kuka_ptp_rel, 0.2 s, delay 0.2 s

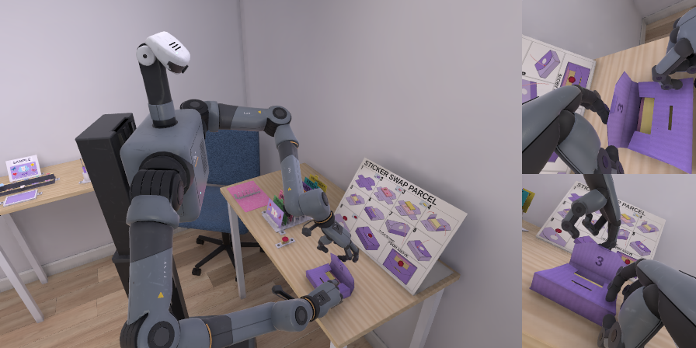R joints -5 54 -41 101 -1 4 56, 487 -181 20, 26 44 -86, 83 36 44, 7, tips 16 30 107, 26 64 108, 6 44 71, -13 41 63. L joints 79 28 -102 97 47 -61 80, 526 -58 79, -12 21 -97, -92 35 19, 56, tips 17 -23 108, 26 -70 110, 6 -121 122, -13 -40 67. Torso joints 727. Base. Camera 300 -827 852, 0 86 -50, 100 -3 -5

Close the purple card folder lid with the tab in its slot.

R: PTP_REL {A1 0.01, A2 0.04, A3 0.00, A4 0.06, A5 0.01, A6 -0.04, A7 0.03}
R: GRIP(0.0)
L: PTP_REL {A1 -0.11, A2 -0.50, A3 -0.10, A4 -0.15, A5 2.69, A6 1.16, A7 0.03}
L: GRIP(56.1)
